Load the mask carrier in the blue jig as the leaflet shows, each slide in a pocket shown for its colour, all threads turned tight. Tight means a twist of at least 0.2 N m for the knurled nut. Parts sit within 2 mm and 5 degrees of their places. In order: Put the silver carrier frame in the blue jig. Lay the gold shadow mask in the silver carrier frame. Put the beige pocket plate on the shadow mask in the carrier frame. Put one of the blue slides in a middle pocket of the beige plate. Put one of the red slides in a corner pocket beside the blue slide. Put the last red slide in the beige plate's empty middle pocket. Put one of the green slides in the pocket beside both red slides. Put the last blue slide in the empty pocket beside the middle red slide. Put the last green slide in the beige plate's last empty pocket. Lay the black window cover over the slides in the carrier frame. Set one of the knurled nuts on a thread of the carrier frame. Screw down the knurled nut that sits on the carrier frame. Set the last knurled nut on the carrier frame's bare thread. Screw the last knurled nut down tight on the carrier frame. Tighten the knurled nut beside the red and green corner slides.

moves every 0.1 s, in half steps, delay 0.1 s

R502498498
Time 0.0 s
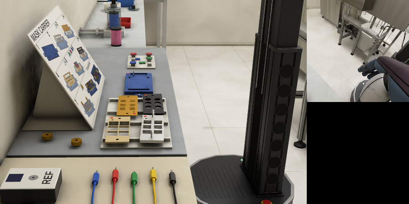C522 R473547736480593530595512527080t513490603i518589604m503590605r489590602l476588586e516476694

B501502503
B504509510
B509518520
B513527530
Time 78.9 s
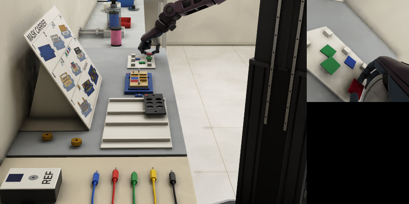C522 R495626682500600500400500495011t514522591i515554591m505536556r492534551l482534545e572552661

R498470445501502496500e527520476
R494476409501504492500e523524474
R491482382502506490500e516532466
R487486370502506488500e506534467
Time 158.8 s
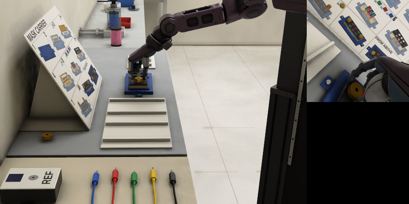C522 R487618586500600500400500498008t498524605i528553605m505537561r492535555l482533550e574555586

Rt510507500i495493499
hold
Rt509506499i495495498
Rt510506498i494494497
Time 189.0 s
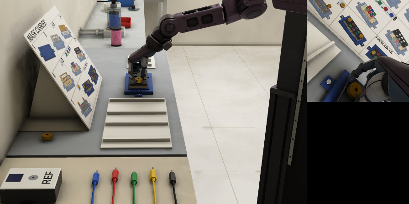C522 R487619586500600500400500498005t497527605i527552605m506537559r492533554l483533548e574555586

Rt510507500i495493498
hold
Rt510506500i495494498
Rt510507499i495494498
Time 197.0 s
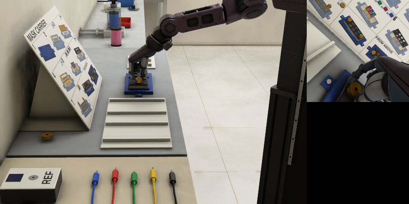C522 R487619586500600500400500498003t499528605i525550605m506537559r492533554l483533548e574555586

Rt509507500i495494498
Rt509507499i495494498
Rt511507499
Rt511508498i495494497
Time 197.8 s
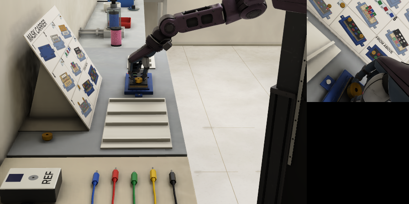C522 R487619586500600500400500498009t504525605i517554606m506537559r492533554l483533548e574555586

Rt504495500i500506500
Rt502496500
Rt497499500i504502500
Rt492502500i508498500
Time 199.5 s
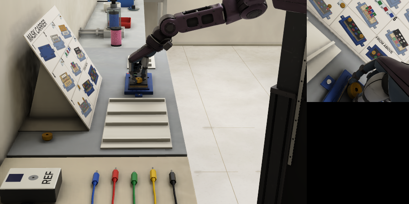C522 R487619586500600500400500498004t500527605i523551605m506537559r492533554l483533548e574555586

Rt509508499i497494498
Rt502500500i500503501
Rt499498500i501505501
Rt498497500i502506500
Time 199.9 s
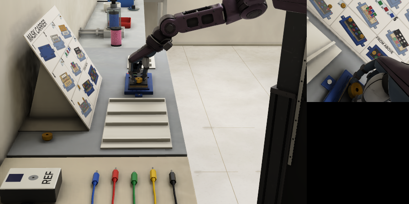C522 R487619586500600500400500498008t501525605i522553605m506537559r492533554l483533548e574555586

Ri503503500
Rt497501500i504500500
Rt496503500i504497500
Rt496504499i504496500
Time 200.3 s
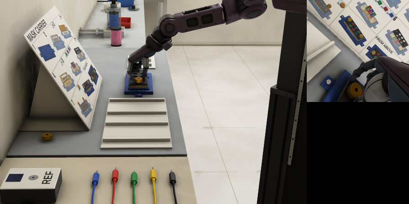C522 R487619586500600500400500498011t498523605i526557605m506537559r492533554l483533548e574555586

Rt499505499i501496499
Rt504507500i497493499
Rt509509500i494490498
Rt510510500i494490498
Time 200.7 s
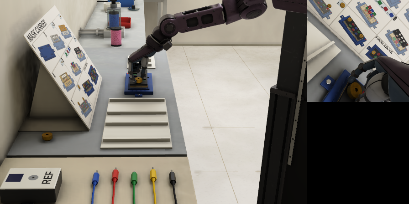C522 R487619586500600500400500498003t497528604i526550605m506537559r492533554l483533548e574555586

Rt510507501i496494499
hold
Rt509507500
Ri496494498
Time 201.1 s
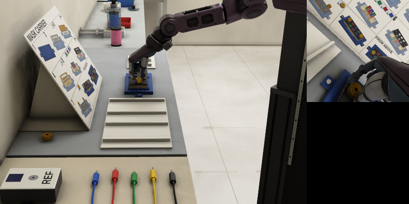C522 R487619586500600500400500498004t500527605i524550606m506537559r492533554l483533548e574555586

hold
hold
Ri497494498
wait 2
Rt504507499i499496498
Rt499502500i502502499
Rt497498500i504505500
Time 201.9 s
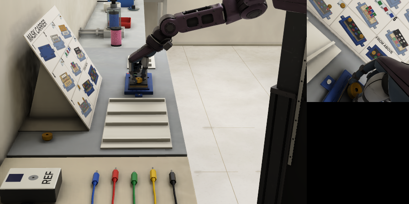C522 R487619586500600500400500498004t500527605i524550605m506537559r492533554l483533548e574555586

Rt499497500i502506500
Rt504495500i497507500
Rt510494500i491507500
Rt512494500i488505500
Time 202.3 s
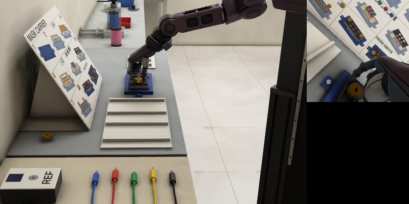C522 R487619586500600500400500498010t499524605i525556605m506537559r492533554l483533548e574555586

Rt499501500i501499500
Rt502499500i498500500m500499502r500500501
Rt505498499i497500500m500499503l500500502
Rr500500502
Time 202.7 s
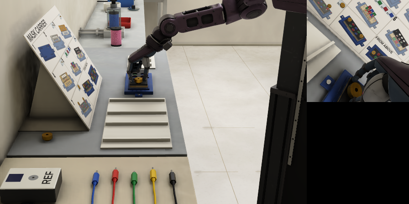C522 R487619586500600500400500498015t506521605i519560605m506537560r492533554l483533548e574555586

hold
R501490496t502495500i498504500
R501472496
R496466475
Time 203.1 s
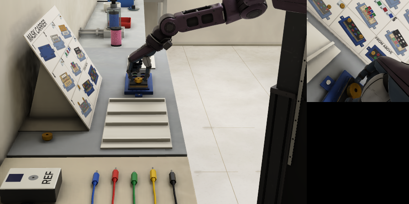C522 R487618586500600500400500498020t513517605i513562605m506536562r492533556l482533550e574555586

R492476442t500498500
R487488406500502500500
R483496379500504500500
R480500362500506500500
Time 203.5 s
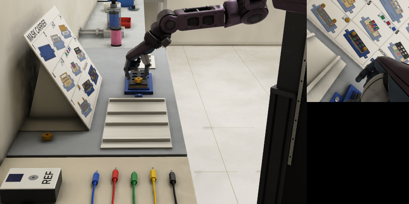C522 R485613573500600500400500499024t513514605i513564605m506536562r492533556l482533550e575559583

R479500356e466566431
R479500356500504498500e457554437
R481502358500504498500e448544442
R479502356500504500500e442540439
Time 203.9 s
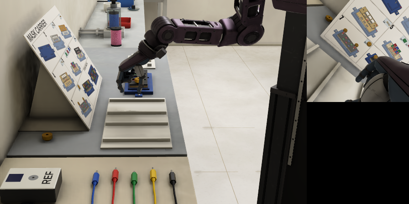C522 R481614544500600500400500502024t513514605i513564605m506536562r492533556l482533550e569572569

R479502358500504500500e442540426
R481502358500504500500e436534425
R481502358500504500500e438530416
R472502365500506500500e441526400
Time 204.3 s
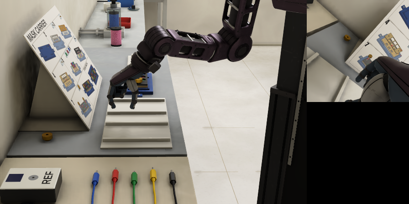C522 R477614515500600500400500505024t513514605i513564605m506536562r492533556l482533550e557580555

R458504374500510500500e444518384
R441506398500514500500e441506388
R424508425500518500500
R413510452500522500500
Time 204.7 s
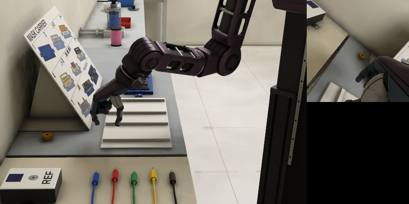C522 R467615492501600501401501514024t513514605i513564605m506536562r492533556l482533550e545583533

R410510471500524502500
R409510485500524502500
R412510494500524502500
R418510503500524502500
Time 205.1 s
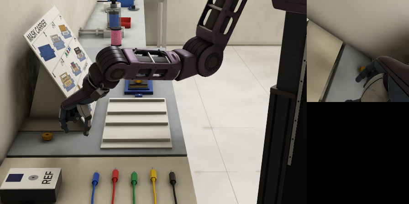C522 R449617486501600501405500530024t513514605i513564605m506536562r492533556l482533550e530579518

R426510513498524502500
R436506525498524500500
R450504531500522500500
R459504535502520502500
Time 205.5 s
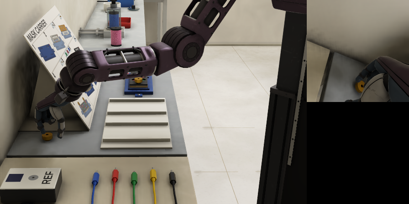C522 R434619489501600500411501546024t513514605i513564605m506536562r492533556l482533550e517571511

R468504533500518502500
R477502524500514500500
hold
R499498504
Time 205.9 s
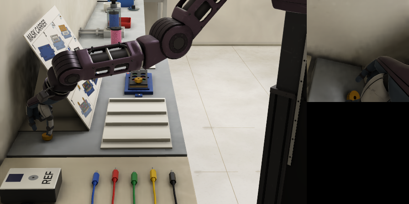C522 R427621495501600500417501555024t513514605i513564605m506536562r492533556l482533550e509565509

hold
R504498501
R504500501
R509506506
R514512513500500502500
R516518515
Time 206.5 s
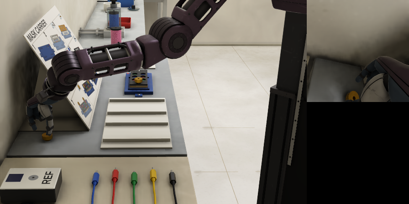C522 R427621495501600500417500555024t513514605i513564605m506536562r492533556l482533550e509565510

R512520512
R509518508
R505516505
hold
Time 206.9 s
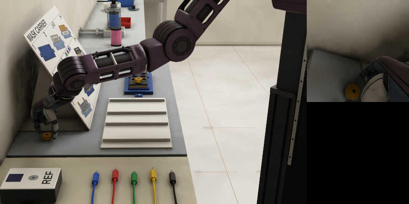C522 R430625498500600500417500555024t513514605i513564605m506536562r492533556l482533550e511567512

R502502500
hold
Rt500506500i500495500
hold
Rt500506500i500495500
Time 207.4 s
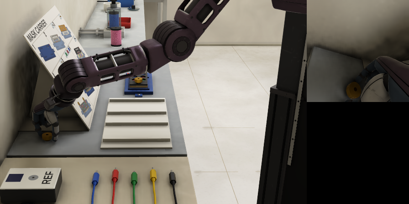C522 R430626498500600500417500555023t513515605i513564605m506536562r492533556l482533550e511567512

Rt500505500i500495500
Rt500504500i500495500
Rt500505500i500495500
Rt500501500i500498500
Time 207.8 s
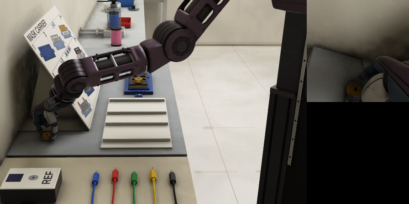C522 R430626498500600500417500555013t513521605i513558605m506536562r492533556l482533550e511567512

Rt500506498i501494498m500500499r500500499
Rt500510497i501490497m500500497r500500497l500500498
Rt501512496i502488496
Ri501489497m500500497l501500498
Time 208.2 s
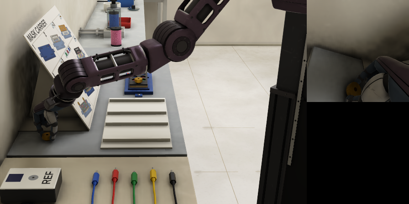C522 R430626498500600500417500555011t513522604i513556605m506536561r492533555l482533549e511567512

Rt501512497m500500497r500500498l501500498
Ri501489497r500500498
Rm500500497r500500498l500500498
hold
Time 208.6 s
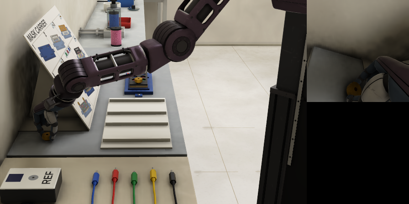C522 R430626498500600500417500555011t513523604i512556605m506537557r492533552l483533547e511567512

Rm500500497r500500498l500500498
hold
R504498501
R504496503m500501499r500501498l500501499
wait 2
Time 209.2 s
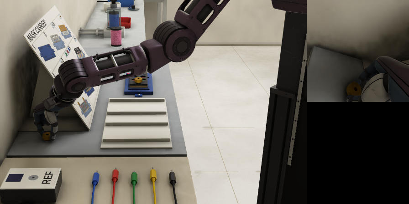C522 R430626498500600500417500555011t513523604i512556605m506537554r492533549l482533544e512568512

hold
R499486492
R498474479500498500500r499501499l500501499
R509470461500490500500
R527474450500482500500
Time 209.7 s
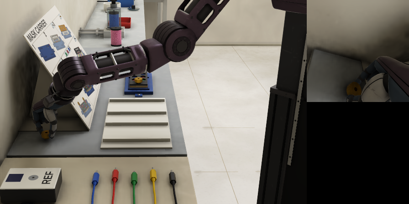C522 R430624497500600500416500555011t513523604i512556605m506538553r492534548l482534544e511567511

R550478450500476500500
R565478457500472500500r500501500
R582480476500472500500
R593480493500472500500
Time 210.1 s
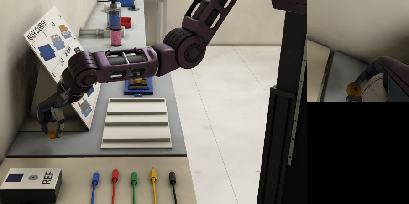C522 R438619487500600500409500541011t513523604i512556605m506538553r491535547l482535543e519573511

R601482506500472500500
R603484513500472500500
R601484528500474500500
R596486544500476498500
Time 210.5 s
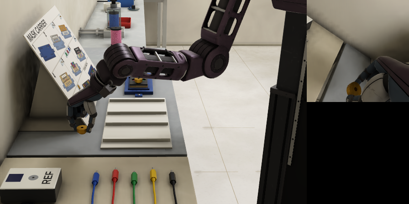C522 R457615488499600500403499523011t513523604i512556605m506538553r491536547l482535543e536581521

R580488572500480498500
R564492597500484498500
R542496617500488500500e548486616
R528498625500492500500e539474623
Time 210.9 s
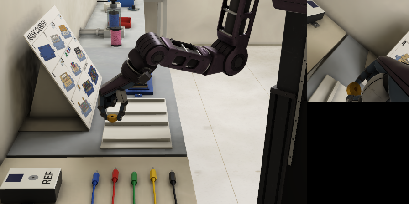C522 R474613501500600500400500508011t513523604i512556605m506538553r491536547l482535543e551584538

R521498628500496500500e536464616
R522498626500496498500
R522498626500496500500
R520498624502496500500
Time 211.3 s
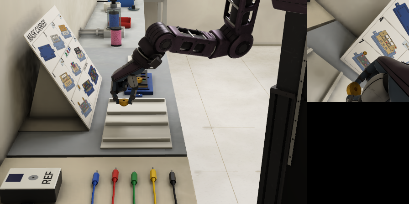C522 R478613524500600500400500504011t513523604i512556605m506538553r491536547l482535543e560577562

R520498626502496500500
R519498628502496500500
R519498628500496500500
R518498623500496500500
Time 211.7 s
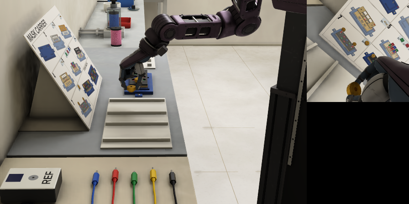C522 R483612553500600500400500500011t513523604i512556605m506538553r491536547l482535543e569565579

R514498623e520438548
R510498622e518466522
R507498619502500500500e511490504
R507500619e502500498
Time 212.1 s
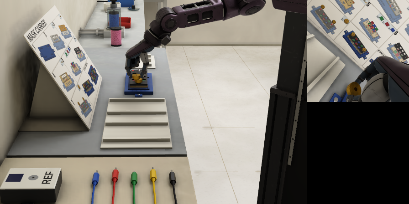C522 R486612579500600500400500498011t513523604i512556605m506538553r491536547l482535543e573552589

R503500616t500511497i502488497e489508496
R504500614e477506502
R504498602e472494511
R504500588e469488517
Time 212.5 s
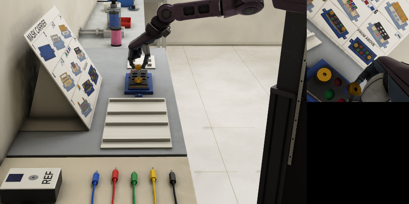C522 R486612601500600500400500498011t513523604i513556605m506538553r491536547l482535543e572553589

R502506557
R501514531
R501512508
hold
